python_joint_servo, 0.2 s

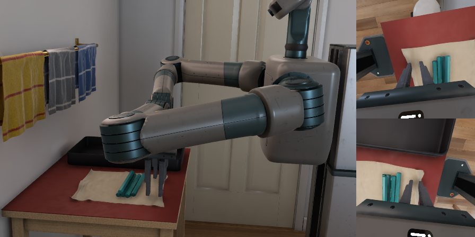R joints 91 29 -105 124 82 -78 6, 463 -91 23, 0 0 -100, -100 0 0, 20. L joints 81 25 -93 123 79 -89 9, 458 54 22, 1 0 -100, 100 1 1, 28. Torso joints 626. Base. Camera 272 1220 539, 10 -97 -23, -99 -11 3
right.servo_j([1.591, 0.507, -1.835, 2.169, 1.435, -1.354, 0.104])
right.gripper.move(0.020)
left.servo_j([1.411, 0.438, -1.622, 2.140, 1.374, -1.550, 0.151])
left.gripper.move(0.028)
torso.move(0.626)
base.move(0.000, 0.000, 0.000)

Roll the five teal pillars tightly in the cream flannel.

right.servo_j([1.581, 0.506, -1.841, 2.171, 1.420, -1.350, 0.110])
left.servo_j([1.401, 0.438, -1.629, 2.142, 1.360, -1.546, 0.155])
